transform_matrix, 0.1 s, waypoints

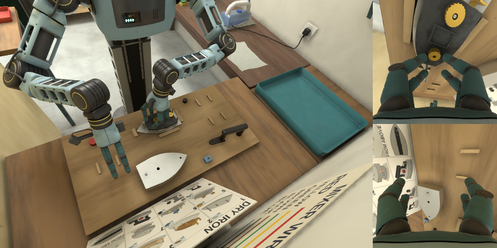R 534 -269 934, 43 -3 -90, -90 -2 -43, 112, tips 19 -64 131, 19 64 131, -19 64 131, -19 -64 131. L 410 -89 875, 11 -27 -96, 93 37 1, 27, tips 19 22 131, 19 -22 131, -19 -22 131, -19 22 131. Base. Camera 803 -249 1507, -42 36 -83, 49 86 13
right matrix: 0.002 -0.901 0.433 0.534 -0.999 -0.015 -0.028 -0.269 0.032 -0.433 -0.901 0.934; gripper: 0.112; thumb: 0.019 -0.064 0.131; index: 0.019 0.064 0.131; middle: -0.019 0.064 0.131; ring: -0.019 -0.064 0.131
left matrix: -0.350 0.930 0.114 0.410 0.889 0.368 -0.272 -0.089 -0.295 0.006 -0.955 0.875; gripper: 0.027; thumb: 0.019 0.022 0.131; index: 0.019 -0.022 0.131; middle: -0.019 -0.022 0.131; ring: -0.019 0.022 0.131
base: 0.000 0.000 0.000

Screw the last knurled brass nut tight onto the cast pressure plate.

right matrix: 0.007 -0.901 0.433 0.534 -0.999 -0.021 -0.028 -0.270 0.034 -0.433 -0.901 0.934; gripper: 0.111
left matrix: -0.860 0.434 0.270 0.419 0.413 0.901 -0.131 -0.081 -0.300 -0.002 -0.954 0.873; gripper: 0.017; thumb: 0.019 0.017 0.131; index: 0.019 -0.016 0.131; middle: -0.019 -0.017 0.131; ring: -0.019 0.017 0.131
